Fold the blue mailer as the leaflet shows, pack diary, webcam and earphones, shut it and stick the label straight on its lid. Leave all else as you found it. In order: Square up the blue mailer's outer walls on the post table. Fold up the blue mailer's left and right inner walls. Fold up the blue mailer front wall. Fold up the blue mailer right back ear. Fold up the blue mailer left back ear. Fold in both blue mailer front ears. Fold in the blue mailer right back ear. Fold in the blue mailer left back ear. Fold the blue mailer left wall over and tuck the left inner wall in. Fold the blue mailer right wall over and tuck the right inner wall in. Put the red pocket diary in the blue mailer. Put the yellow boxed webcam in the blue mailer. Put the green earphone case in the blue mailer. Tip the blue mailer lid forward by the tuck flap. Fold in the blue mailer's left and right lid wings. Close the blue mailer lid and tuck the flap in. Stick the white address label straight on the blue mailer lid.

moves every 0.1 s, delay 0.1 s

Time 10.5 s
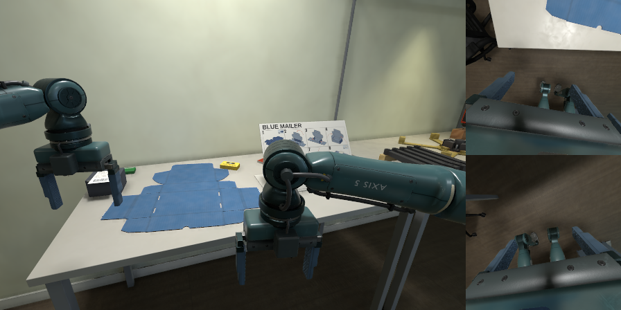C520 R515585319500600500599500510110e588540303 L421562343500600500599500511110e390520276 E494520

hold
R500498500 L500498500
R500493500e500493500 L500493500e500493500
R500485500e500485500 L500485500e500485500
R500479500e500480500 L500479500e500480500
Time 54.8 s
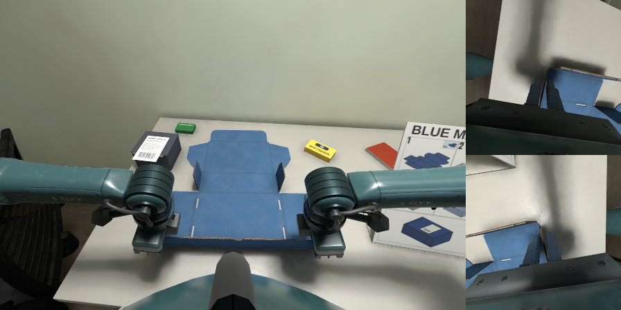C545 R544620298521598505498505400010e606553287 L454620301479598506502495600009e391555290 E500544

hold
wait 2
R500501501 L500501501
R500501502 L500501502
R500501504 L500501503
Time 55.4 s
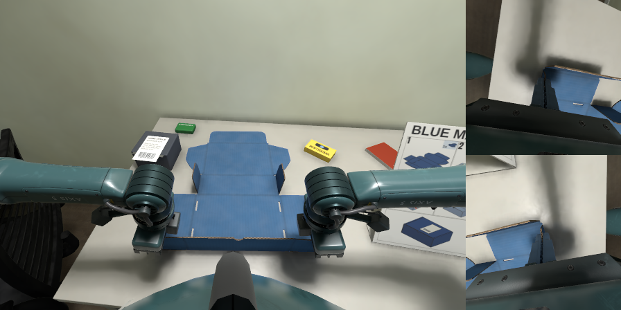C545 R544620299521598505498506400002e606553287 L454620301479598506502494600002e391555290 E500544

R500501505 L500501504
R500500506500496500500 L500501506500504500500
R500500508500489500500e499494502 L501501508500512500500
R499500512500478499500 L503501512500523501500
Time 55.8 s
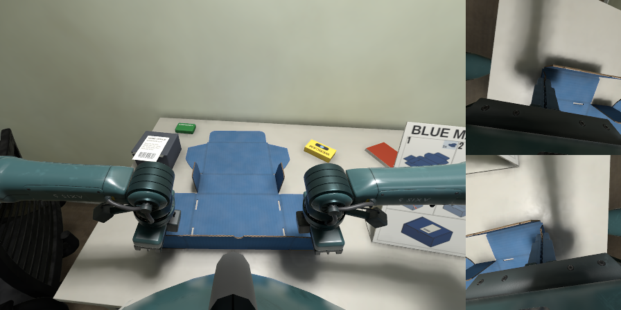C545 R544620300521598505500505400002e606553288 L454619303479598506505495600002e391554290 E500544

R496500517500465498500 L505501517500535502500
R492499520500456498500 L509501520500544502500
R487499520500452498500 L514501519500549502500
R483499518500449498500 L518501516500551503500
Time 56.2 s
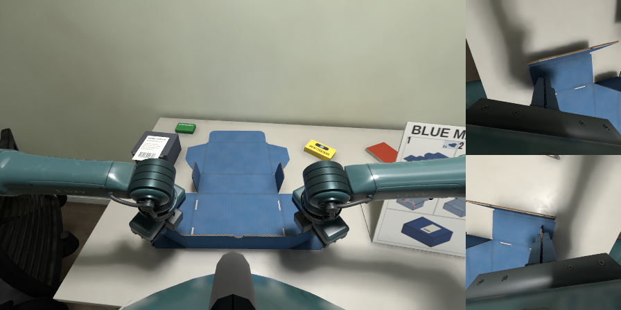C545 R542619307519597515547504412002e605549289 L456619310482597516551496586002e392551292 E500544

R480500516500448498500e493487507 L521501513500552503500
R477500512500448497500e492488508 L523501509501553503500
R476500507500448497500e494491506 L524501504501553503500
R476501501500448497500e495492505 L524502499500553503500
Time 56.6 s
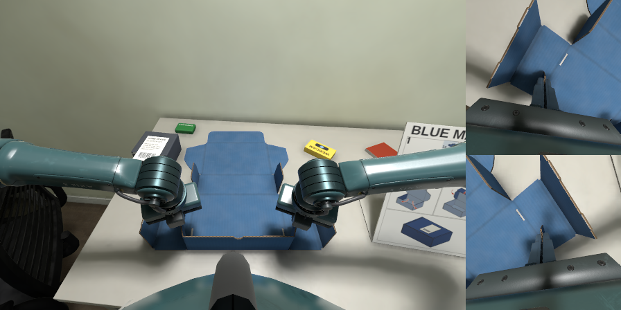C545 R535619314508597524593502462002e602545292 L463619315493597524594498534002e395547295 E500544

R476501496499448497500 L524502495500554503500
R478501492499449497500 L521502490500553503500e504490504
R481501488500450497500 L517502486501551503500e505488504
R485501486500454497500 L513502484501547502500
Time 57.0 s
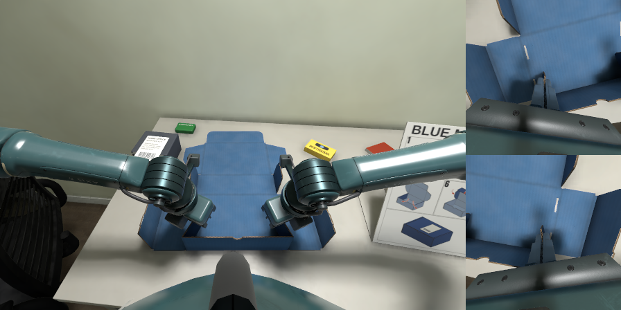C545 R524619313491597524592498539002e599541295 L475619315509597523590502457002e398543297 E500544

R491502485499460497500 L508503485500541502500
R495502487499467497500 L504503487500534502500
R499502490500476497500 L500502490500525502500
R502501494500485498500 L498502493500515501500
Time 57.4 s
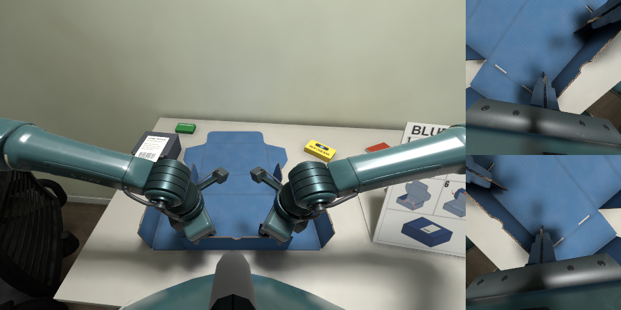C545 R516619307480597515545496589002e597538297 L482619308520597514541504409002e400540299 E500544

L496502497500507501500
R505501499
hold
R507501503499507499500 L494502504500493501500
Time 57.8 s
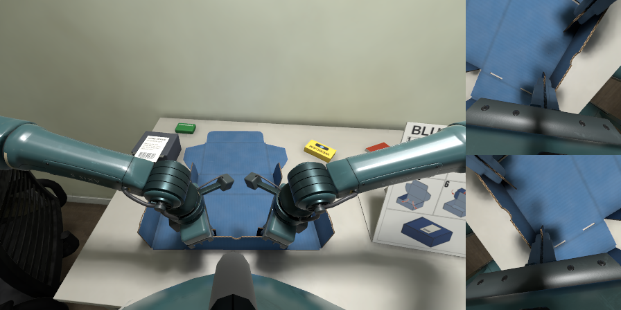C545 R515619305479597513534495594002e596537297 L483619306521597511529505405002e401539299 E500544

R511501509499522500500 L491501511500478500500
R516500515499537500500 L486501517500463499500
R521500516499546501500 L481501518499453499500
R525500515500551501500e508507494 L476501517499449498500e491507494
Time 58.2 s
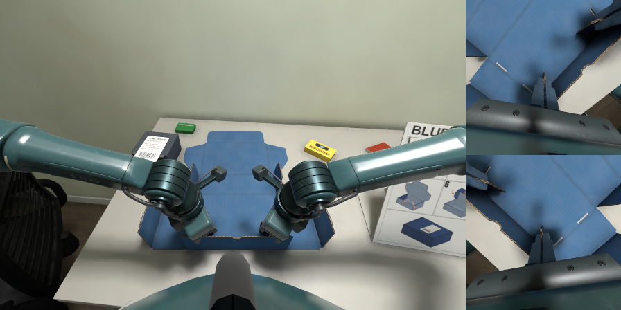C545 R517619309482597518561497579002e597539296 L481619310518597517557504418002e399541298 E500544

R527500512500553501500e507505495 L474501514500448498500
R526500508500548502500 L475501509500453499500
R523500504500540501500 L479501504500461499500
R516500501500527501500 L485501502500474499500
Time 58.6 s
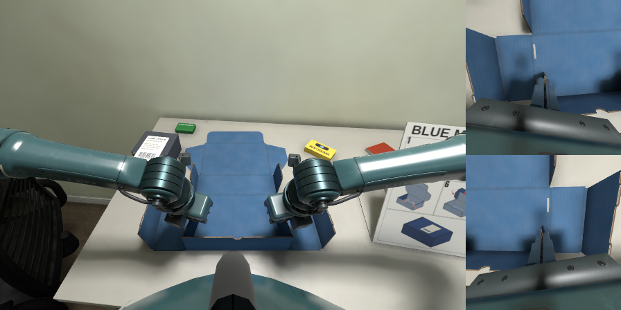C545 R527619314496597525599500515002e600542294 L471619316505597525598500480002e397544296 E500544

R508500500501512500500 L492501501500489500500
L496501500500497500500
hold
hold
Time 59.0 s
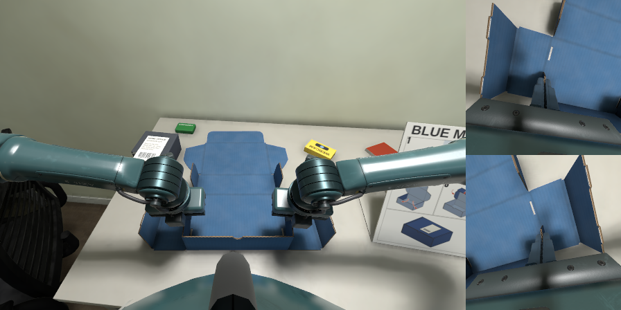C545 R531619315502597526600501491002e601544293 L468619316500597526600499505002e395545295 E500544

hold
R502499500500501500540 L499501499500501500532
R502496500 L499498499
R501484499 L499491499
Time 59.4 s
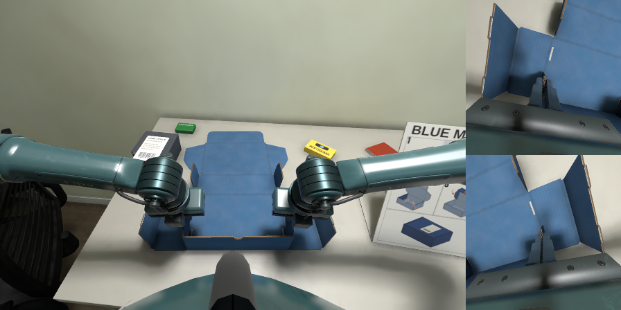C545 R531619315502597526600501490006e602544293 L467619316500597526600499505011e395545295 E500544

R501472500499500499500 L500484499
R500467507496499500500 L500477499499500500500
R500469517493499500500 L499473502498500501500
R500483533487499501500 L500475510493501501500
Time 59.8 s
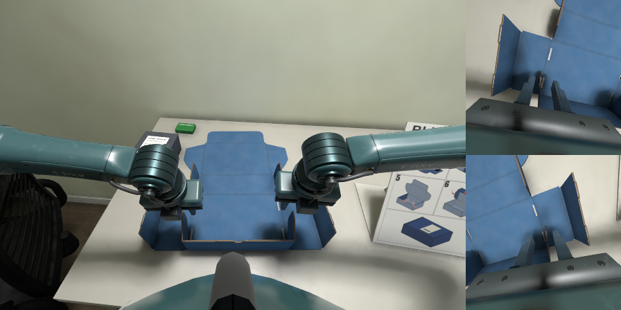C545 R531607317502598522600500491041e603538292 L467611316500597525600499504034e394542295 E500544

R500498545482498501500 L501480519487501501500
R500505548481498501500 L502489527482502500500
R500505546482498501500 L503497531480503500500
R501505541484498501500 L502500529481502500500
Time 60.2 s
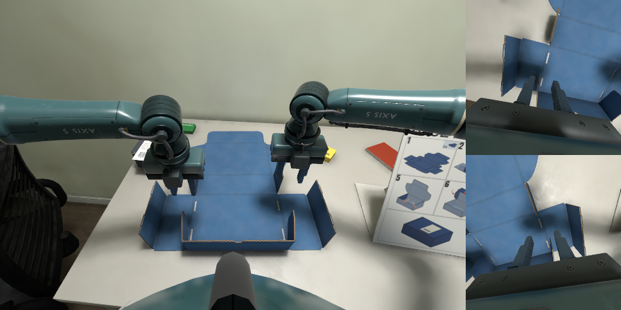C545 R531605333501600500600499493042e596537297 L468603323499600508600500502034e397537297 E500544

R501504536486498501500 L502500525483502500500
R501503532488499501500 L502500523485502500500
R501503529490499500500 L501500521487502500500
R501503525491499500500 L501499518490501500500
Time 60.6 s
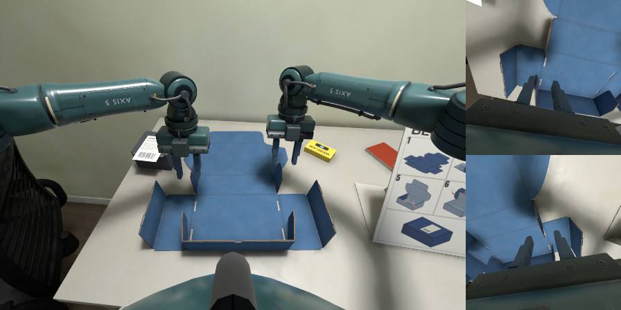C545 R531607351499597475600500496042e579541305 L469603336500598478600500498034e408540302 E500544

R501502521493499500500 L501499515491501500500
R501501513496500500500 L500500509494501500500
hold
hold
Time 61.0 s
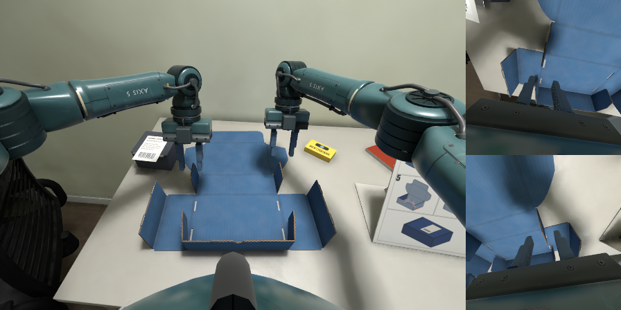C545 R531607358499594465600500497042e561545309 L469603341500594467600499497034e417541306 E500544

hold
R498508498500498500500
R496517495500497500500
R496524492500497500500
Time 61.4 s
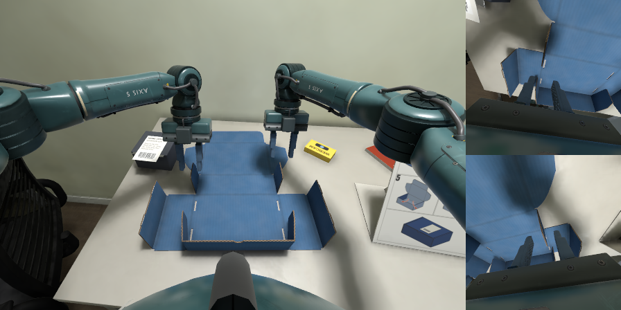C545 R531610358499594465600500499042e561545309 L469603341500594467600499497034e417541306 E500544

R498528490
R499529490
R500527491
R500521492
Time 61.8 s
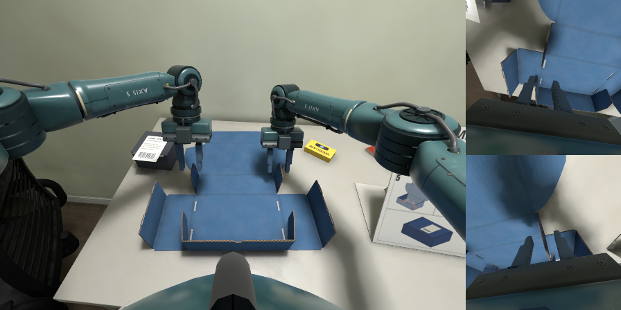C545 R530620354500594465600500501042e563551308 L469603341500595467600499497034e417541306 E500544

R500515494
R500508497
hold
hold
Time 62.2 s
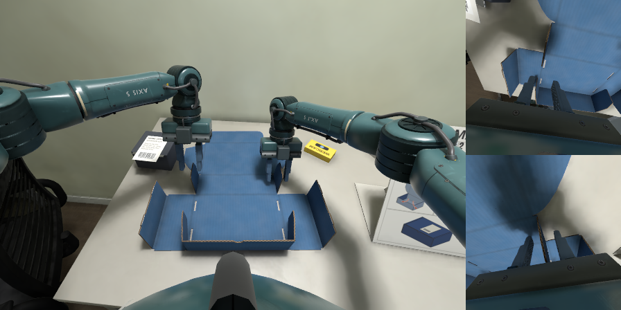C545 R529627351500594466600500501042e564554307 L469603341500595467600499497034e417541306 E500544

R500500500500500500460
R500500500500500500460
R500500500500500500460
hold
hold
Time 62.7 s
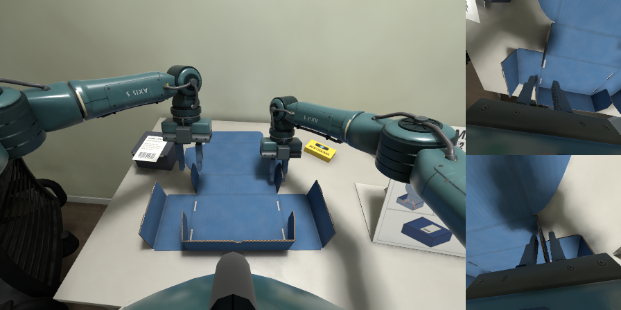C545 R529627351500594466600500501022e564554307 L469603341500595467600499497034e417541306 E500544

hold
hold
hold
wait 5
R500500500501500500500
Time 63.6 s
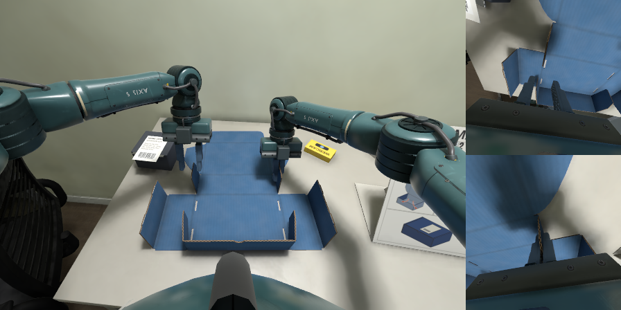C545 R530627351500594466600500501002e564554307 L469603341500595467600499497034e417541306 E500544

R500500500503500499500
R501499500506500499500
R501498499509499500500
R501497498513500500500
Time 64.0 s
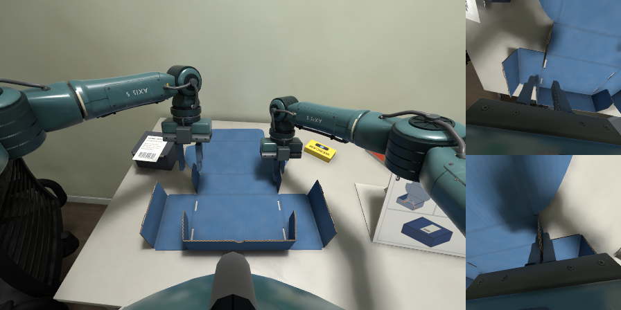C545 R530627351501596471600499501002e568553307 L469603341500595467600499497034e417541306 E500544

R501496497517500500500e533485493
R501496495521500500500e536483490
R501495494524500500500
R500496493526499500500
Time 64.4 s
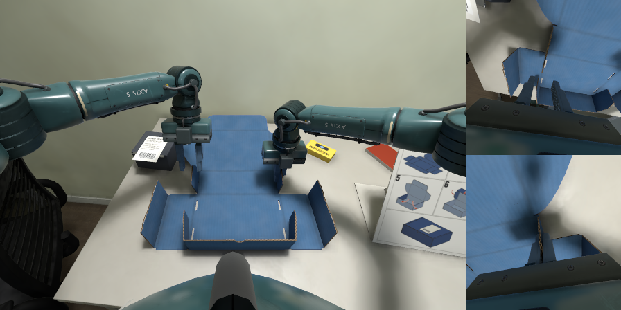C545 R530624349501600499600499501002e582547304 L469603341500595467600499497034e417541306 E500544

R500496492527499500500
R500498491527499500500
R500499492525499500500
R500500493521500500500
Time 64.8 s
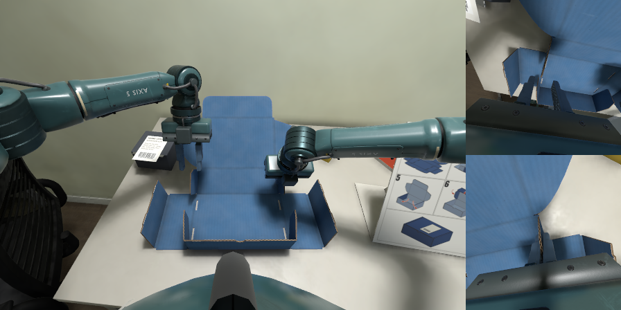C545 R530622346500592538600500501002e594543298 L469603341500595467600499497034e417541306 E500544

R500501494517500500500
R500501497509500500500
R500502500503500500500
R500502501
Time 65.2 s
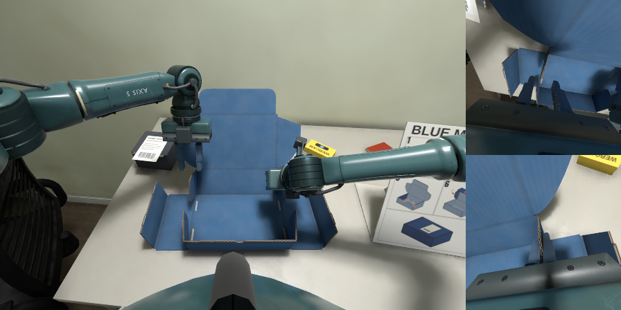C545 R530621343499583555600500501002e597546296 L469603341500595467600499497034e417541306 E500544

hold
L500501500
L501508496498498500500
L501517492497497500500
L500525489497497500500
L500530487497498500500
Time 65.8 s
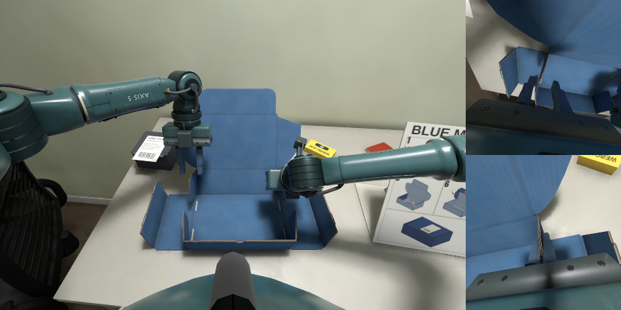C545 R530621343499583555600500501002e597546296 L469607339500594465600499499034e416544306 E500544

L500530487
L500527488
L500522491
L501516494
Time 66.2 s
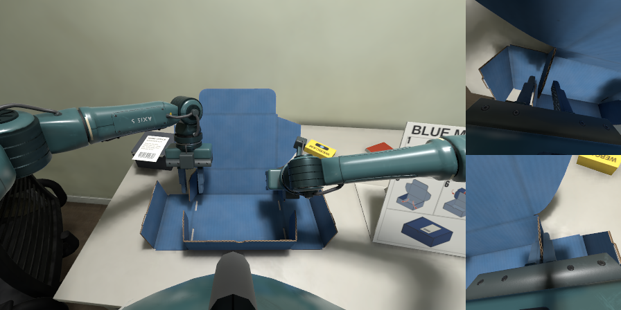C545 R530621343499583555600500501002e597546296 L469619334501593463600500501034e415550304 E500544

L500508497
hold
L500500500
hold
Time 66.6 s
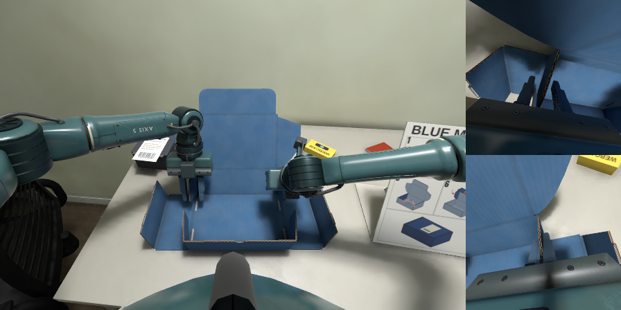C545 R530621343499583555600500501002e597546296 L469624332501593463600499501034e415552304 E500544

L500500500500500500466
hold
hold
hold
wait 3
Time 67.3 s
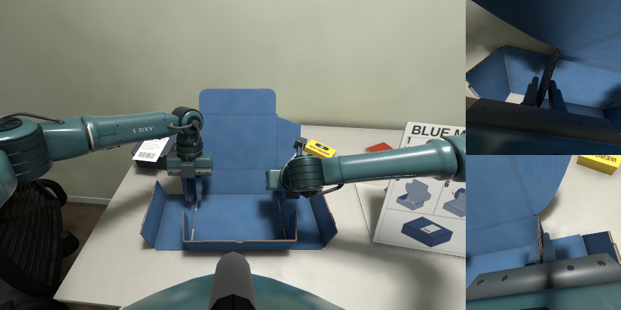C545 R530621343499583556600500501002e597546296 L469624332501593463600499501016e415552304 E500544

hold
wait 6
R500500500500500500500
hold
hold
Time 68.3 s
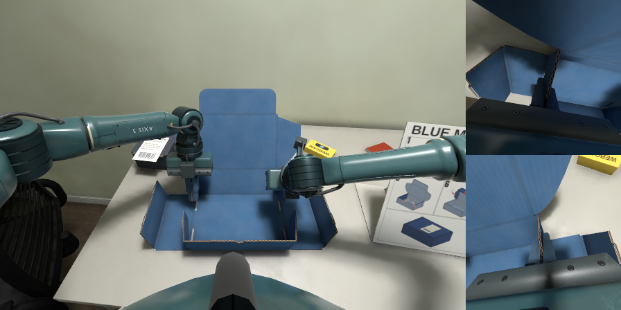C545 R530621343499583555600500501002e598546295 L469624332501593463600500501002e415552304 E500544

hold
R500500501500500500540
R500500501500500500540
R500500501501500500540 L501501500
R500500500501500500533
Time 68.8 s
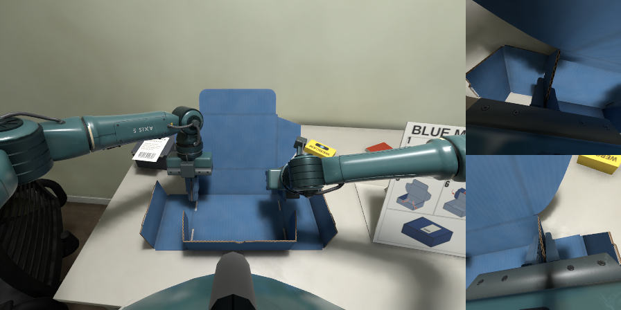C545 R530621343499584555600500501014e597546295 L469624332501593462600500501002e415552304 E500544

hold
hold
hold
hold
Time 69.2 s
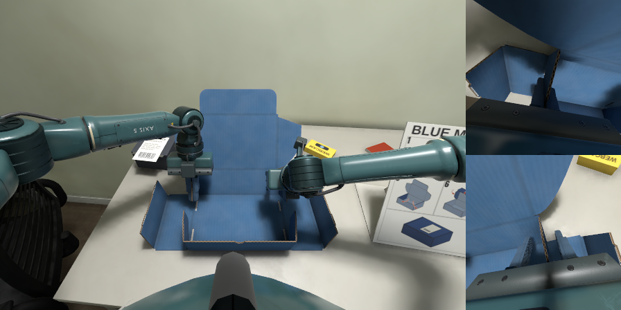C545 R530621343499583556600500501047e598546295 L469624332501593462600500501002e415552304 E500544

R500497498
R500490493
R500480486
R501469479
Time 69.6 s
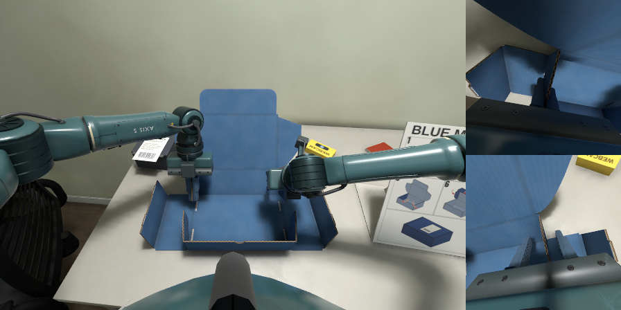C545 R530619342499583556600501502047e598545295 L469624332501593462600500501002e415552304 E500544

R501467475495500499500 L500502500503500500500
R502476475485500499500 L500504498508500500500
R502487477476500499500 L499506496515500500500
R502495480472500500500 L499510495523500500500
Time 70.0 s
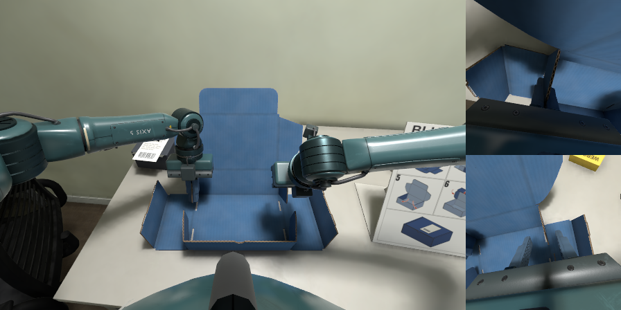C545 R530606330500590543600500502047e602538293 L469624331500596470600500501002e413552303 E500544

R501499482471500500500 L499512494527500500500
R501499483471500500500 L500513495526500500500
R501500483472500500500 L500513496524500500500
R502507481473500500500 L500513497523500500500
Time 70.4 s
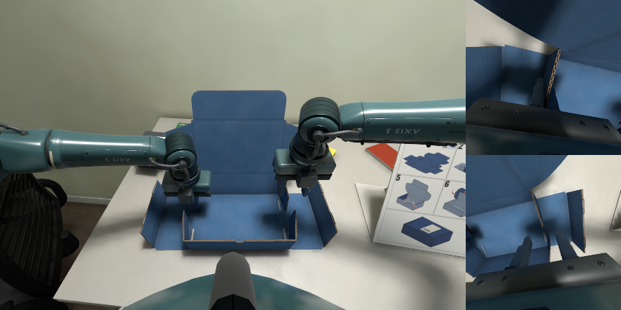C545 R531605322500600501600500502047e600535294 L469629330500600510600500501002e403550299 E500544

R502517481477500500500 L501510497518500500500
R501532484487500500500e494517504 L501506498509500500500
R500541487e496517502
R499537490
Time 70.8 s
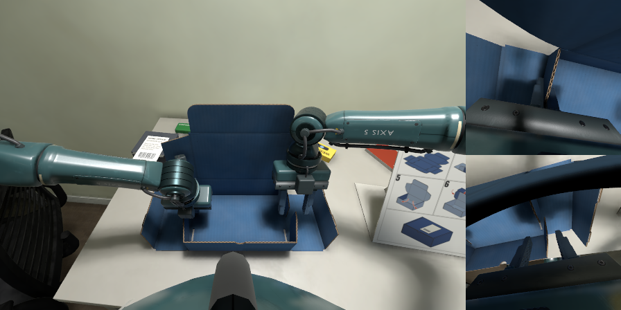C545 R532613315500597474600500502047e597540296 L469631329500596528600500501003e401552298 E500544

R498528493
R498519496
R499511497
hold
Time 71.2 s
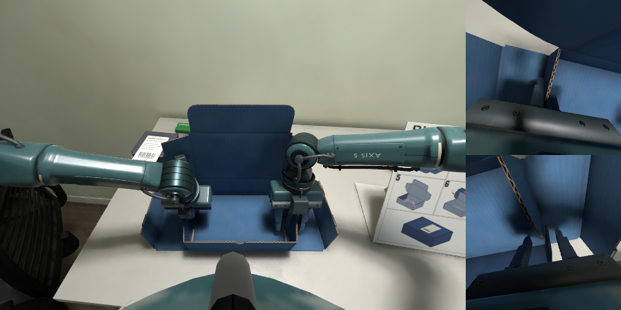C545 R531626312500597474600500502047e595546297 L469631329500596529600500501003e401552298 E500544

hold
hold
hold
R498500499500500500460
R497500497500500500460
